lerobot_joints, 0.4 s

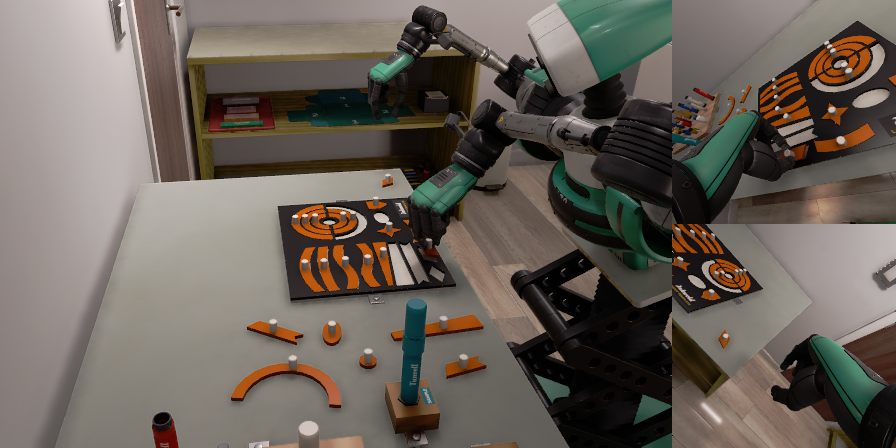R joints 130 108 -77 128 -79 82 -173, 418 -378 115, 0 0 -100, 96 26 0, 15, tips 15 25 124, 15 68 125, 6 44 74, -9 40 65, -21 39 59. L joints 150 37 -108 134 83 -85 108, 441 66 39, -3 1 -100, -97 -23 3, 1, tips 15 -34 124, 16 -56 125, 7 -45 65, -10 -42 58, -22 -41 52. Torso joints 89. Base. Camera 724 905 550, -13 -87 -48, -99 14 0
{"right_j1.pos": 130.3, "right_j2.pos": 107.7, "right_j3.pos": -76.8, "right_j4.pos": 128.0, "right_j5.pos": -79.0, "right_j6.pos": 81.8, "right_j7.pos": -172.6, "right_grip.pos": 16, "right_thumb_x.pos": 14.9, "right_thumb_y.pos": 25.4, "right_thumb_z.pos": 124.3, "right_index_x.pos": 15.3, "right_index_y.pos": 68.2, "right_index_z.pos": 125.0, "right_middle_x.pos": 6.5, "right_middle_y.pos": 43.5, "right_middle_z.pos": 74.0, "right_ring_x.pos": -9.5, "right_ring_y.pos": 39.8, "right_ring_z.pos": 65.5, "right_little_x.pos": -21.0, "right_little_y.pos": 38.5, "right_little_z.pos": 59.1, "left_j1.pos": 149.8, "left_j2.pos": 36.8, "left_j3.pos": -107.9, "left_j4.pos": 134.5, "left_j5.pos": 83.3, "left_j6.pos": -85.0, "left_j7.pos": 108.2, "left_grip.pos": 1, "left_thumb_x.pos": 15.2, "left_thumb_y.pos": -34.5, "left_thumb_z.pos": 124.3, "left_index_x.pos": 16.3, "left_index_y.pos": -56.3, "left_index_z.pos": 125.5, "left_middle_x.pos": 6.6, "left_middle_y.pos": -44.8, "left_middle_z.pos": 64.8, "left_ring_x.pos": -9.9, "left_ring_y.pos": -42.2, "left_ring_z.pos": 57.7, "left_little_x.pos": -21.6, "left_little_y.pos": -41.2, "left_little_z.pos": 52.0, "t1.pos": 88.8, "forward.pos": 0.0, "left.pos": 0.0, "turn_left.pos": 0.0}

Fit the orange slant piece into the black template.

{"right_j1.pos": 130.3, "right_j2.pos": 107.7, "right_j3.pos": -76.8, "right_j4.pos": 128.0, "right_j5.pos": -79.0, "right_j6.pos": 81.8, "right_j7.pos": -172.6, "right_grip.pos": 16, "right_thumb_x.pos": 14.9, "right_thumb_y.pos": 25.5, "right_thumb_z.pos": 124.3, "right_index_x.pos": 15.2, "right_index_y.pos": 68.0, "right_index_z.pos": 125.0, "right_middle_x.pos": 6.4, "right_middle_y.pos": 43.6, "right_middle_z.pos": 74.2, "right_ring_x.pos": -9.6, "right_ring_y.pos": 39.1, "right_ring_z.pos": 65.4, "right_little_x.pos": -20.7, "right_little_y.pos": 38.5, "right_little_z.pos": 59.1, "left_j1.pos": 149.6, "left_j2.pos": 36.5, "left_j3.pos": -108.5, "left_j4.pos": 135.5, "left_j5.pos": 81.2, "left_j6.pos": -84.8, "left_j7.pos": 110.1, "left_grip.pos": 1, "left_thumb_x.pos": 16.0, "left_thumb_y.pos": -41.0, "left_thumb_z.pos": 122.6, "left_index_x.pos": 17.3, "left_index_y.pos": -49.4, "left_index_z.pos": 123.3, "left_middle_x.pos": 6.5, "left_middle_y.pos": -44.3, "left_middle_z.pos": 64.9, "left_ring_x.pos": -10.0, "left_ring_y.pos": -42.4, "left_ring_z.pos": 57.5, "left_little_x.pos": -20.9, "left_little_y.pos": -40.8, "left_little_z.pos": 52.6, "t1.pos": 88.7, "forward.pos": -0.1, "left.pos": 0.1, "turn_left.pos": 0.0}
